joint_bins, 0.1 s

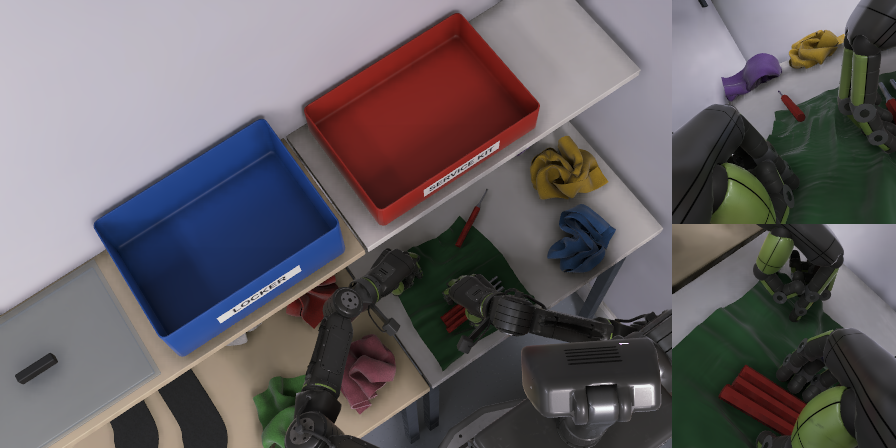R joints 5 16 -42 124 -7 -87 41, 365 -56 18, 0 5 -100, 100 8 0, 46, tips 15 18 124, 21 80 125, 4 77 125, -13 75 122, -28 77 109. L joints 52 27 -77 72 123 -35 -63, 487 -25 11, -8 -46 -89, -34 85 -41, 0, tips 21 -44 80, 17 -48 125, 7 -44 75, -10 -40 66, -22 -38 60. Torso joints 427. Base. Camera -57 321 1932, 36 -13 -92, -55 -83 -10

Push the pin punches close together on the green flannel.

128 128 129 127 128 128 129 91 128 128 128 128 128 128 128 128 128 128 128 128 128 128 128 128 128 128 128 128 128 128 0 128 128 128 128 128 128 128 128 128 128 128 128 128 128 128 128 128 128 128
